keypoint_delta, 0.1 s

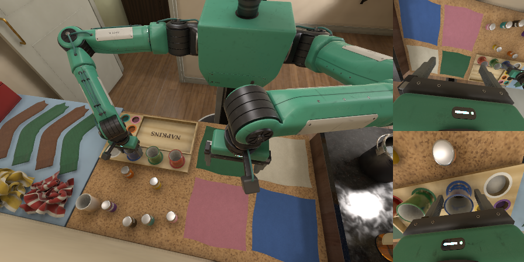R -319 760 363, 0 100 0, -98 0 20, 78. L 78 442 173, 0 100 0, -98 0 18, 110. Base. Camera 817, -2 85 53, 100 3 0

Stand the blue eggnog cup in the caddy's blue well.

R500498500500500500500500500 L500500500500500500500500500 B500500500
